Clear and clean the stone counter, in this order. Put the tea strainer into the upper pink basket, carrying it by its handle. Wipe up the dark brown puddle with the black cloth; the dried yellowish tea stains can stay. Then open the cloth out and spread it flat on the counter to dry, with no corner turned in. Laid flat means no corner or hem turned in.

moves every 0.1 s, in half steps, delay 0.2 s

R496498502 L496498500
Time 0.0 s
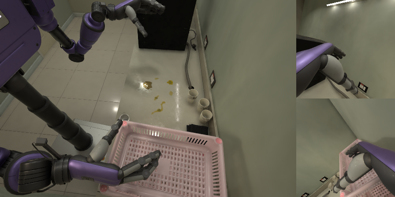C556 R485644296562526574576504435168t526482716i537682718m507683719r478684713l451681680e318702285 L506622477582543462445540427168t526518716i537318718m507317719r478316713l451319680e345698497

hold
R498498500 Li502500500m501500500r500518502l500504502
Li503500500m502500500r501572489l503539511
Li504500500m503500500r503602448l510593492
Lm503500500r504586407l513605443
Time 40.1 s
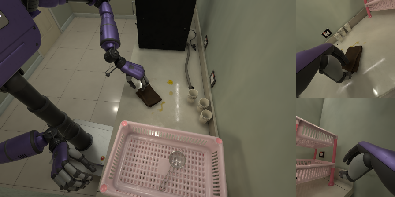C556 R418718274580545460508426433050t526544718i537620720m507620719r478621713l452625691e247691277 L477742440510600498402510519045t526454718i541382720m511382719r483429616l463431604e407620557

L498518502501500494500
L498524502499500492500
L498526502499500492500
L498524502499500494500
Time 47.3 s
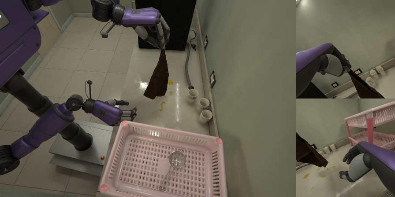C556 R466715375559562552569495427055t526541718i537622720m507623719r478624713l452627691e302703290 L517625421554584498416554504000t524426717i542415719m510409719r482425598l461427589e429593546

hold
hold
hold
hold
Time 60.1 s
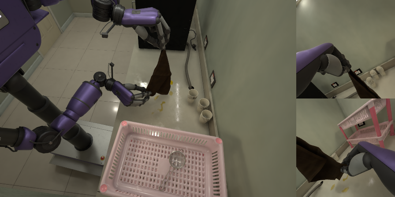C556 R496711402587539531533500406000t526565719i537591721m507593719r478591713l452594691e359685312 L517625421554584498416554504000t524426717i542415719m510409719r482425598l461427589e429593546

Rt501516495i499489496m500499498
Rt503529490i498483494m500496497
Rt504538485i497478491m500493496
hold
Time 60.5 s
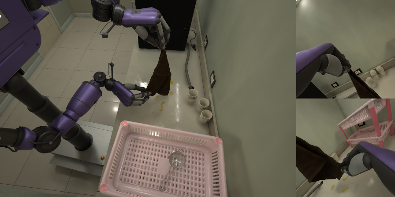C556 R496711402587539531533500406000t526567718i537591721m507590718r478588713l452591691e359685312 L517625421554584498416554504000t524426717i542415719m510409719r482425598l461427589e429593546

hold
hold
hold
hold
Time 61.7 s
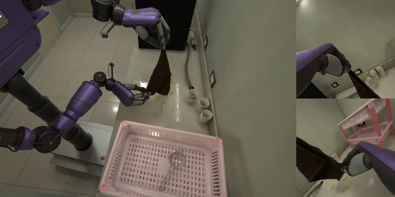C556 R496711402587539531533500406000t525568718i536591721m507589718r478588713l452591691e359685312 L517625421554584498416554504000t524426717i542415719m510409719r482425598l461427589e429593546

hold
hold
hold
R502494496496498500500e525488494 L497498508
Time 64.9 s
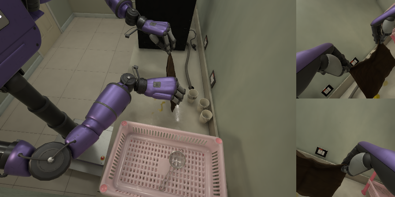C556 R544689385557581514582445484000t525569718i536591721m507589718r478588713l452591691e410634275 L535673469552584483426554541000t524426717i541416719m510409719r482425598l461427589e386590577

R525488508486488501500 L507550517500504498500
R517490508488492501500 L503538510500502500500
R510492505492494501500 L499528508500502500500
R502496502 L497512506
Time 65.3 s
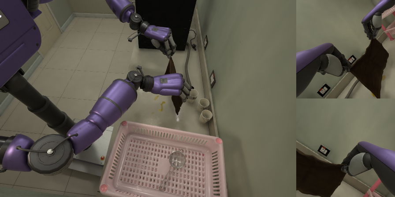C556 R551688387554584508584446499000t525569718i536591721m507589718r478588713l452591691e414625278 L538685472551584481429554545000t524426717i541416719m510409719r482425598l461427589e388594576

hold
hold
R498496500500500498500 L496502502
R498498502
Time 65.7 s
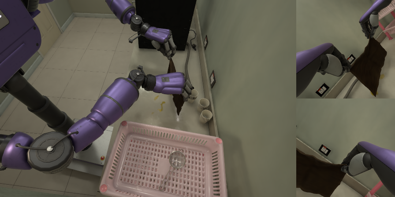C556 R552688387553584507584446502000t525569718i536591721m507589718r478588713l452591691e415623279 L538687472551584480429553546000t524426717i541416719m510409719r482425598l461427589e388597575

hold
L496500504
L494502503
hold
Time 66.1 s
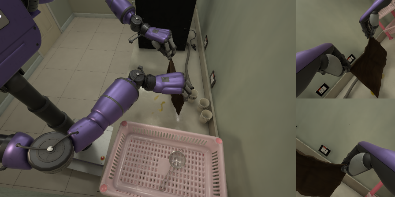C556 R552688387554584507584446502000t525569718i536591721m507589718r478588713l452591691e415623279 L538688472551584481429553545000t524426717i541416719m510409719r482425598l461427589e388597575

R496500502
hold
hold
hold
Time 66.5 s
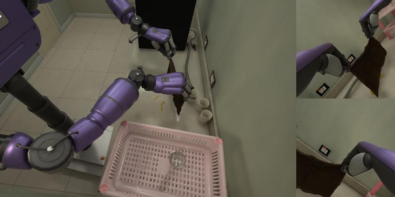C556 R552688387554584507584446502000t525569718i536591721m507589718r478588713l452591691e415623280 L538688472551584481429554545000t524426717i541416719m510409719r482425598l461427589e388597575

hold
hold
hold
hold
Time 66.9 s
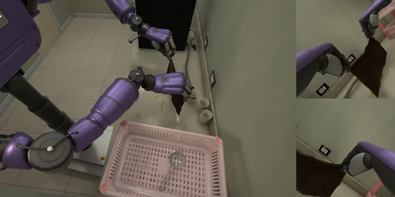C556 R552688387554584507584446502000t525569718i536591721m507589718r478588713l452591691e415623280 L538688472551584481429553545000t524426717i541416719m510409719r482425598l461427589e388597575

hold
hold
hold
hold
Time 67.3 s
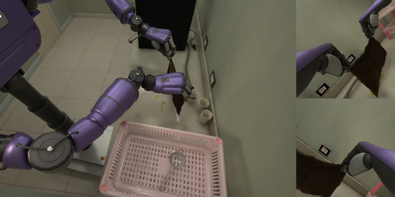C556 R552688387554584507584446502000t525569718i536591721m507589718r478588713l452591691e415623280 L538688472551584481429553545000t524426717i541416719m510409719r482425598l461427589e388597575

hold
hold
hold
hold
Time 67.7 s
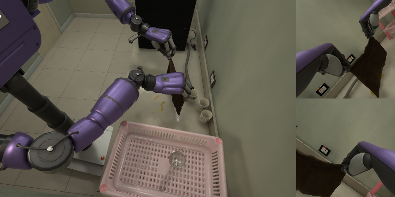C556 R552688387554584507584446502000t525569718i536591721m507589718r478588713l452591691e415623280 L538688472551584481429553545000t524426717i541416719m510409719r482425598l461427589e388597575

hold
hold
hold
hold
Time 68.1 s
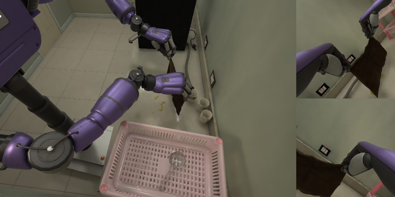C556 R552688387554584507584446502000t525569718i536591721m507589718r478588713l452591691e415623280 L538688472551584481429553545000t524426717i541416719m510409719r482425598l461427589e388597575

hold
hold
hold
hold
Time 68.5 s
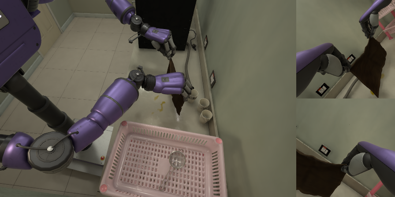C556 R552688387554584507584446502000t525569718i536591721m507589718r478588713l452591691e415623280 L538688472551584481429553545000t524426717i541416719m510409719r482425598l461427589e388597575

hold
hold
hold
R484506497 L484510501
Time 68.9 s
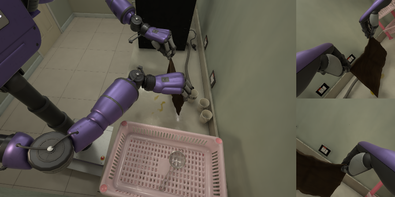C556 R552688387554584507584446502000t525569718i536591721m507589718r478588713l452591691e415623280 L538688472551584481429553545000t524426717i541416719m510409719r482425598l461427589e388597575

R468516495500502500500 L468520497
R452528494 L452530496502498500500
R442536495e480546494 L444536493
R436546495500502500500e470562493 L438548495502498500500
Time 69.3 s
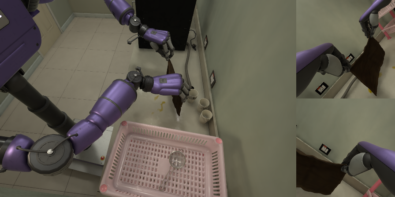C556 R548691386554584507584446501000t525569718i536591721m507589718r478588713l452591691e414625278 L534690472551584481429553545000t524426717i541416719m510409719r482425598l461427589e387597575

R436556497498504502500e470562501 L438556497502498502500e511522493
R436562501498504502500e473552506 L438562503502496504500
R436562503e477544508 L440564503
R434564502498504502500e477540510 L436566503502498504500
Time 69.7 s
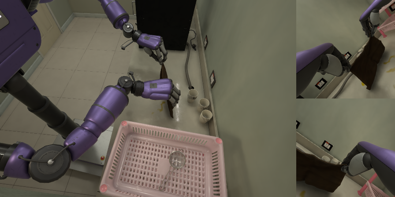C556 R535701385554584505584446500000t525569718i536591721m507589718r478588713l452591691e409636274 L522701471551584483427553544000t524426717i541416719m510409719r482425598l461427589e384598577

R434564502e477540512 L436566503502498504500
R434566502498504502500e475540512 L437566505502498504500
R434566500e475538512 L437568505504498504500
R434566502500502502500e475538512 L438566503504496504500
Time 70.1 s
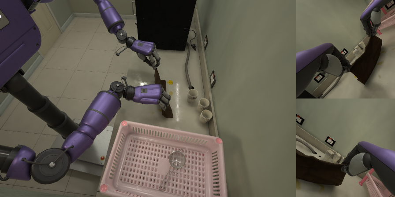C556 R522714386554584504584446498000t525569718i536591721m507589718r478588713l452591691e403646273 L509714471550585485426551543000t524426717i541416719m510409719r482425598l461427589e382600577

R434564502500504502500e475536514 L438564503504496504500
R434564502498504504500 L438564503
R435562505498504502500 L438564503502498504500
R434564502e473536516 L438564503502496504500
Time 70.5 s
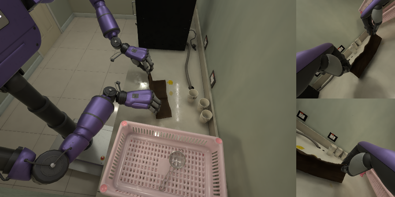C556 R508728386554584503584446495000t525569718i536591721m507589718r478588713l452591691e396655274 L496728472549586487424549542000t524426717i541416719m510409719r482425598l461427589e380605576

R434564500498502502500e473532514 L438564503504496504500
R440554499498504502500e475528514 L444556501504498504500
R446546499e479524512 L450546498
R454536500e483518509 L456536500502498504500
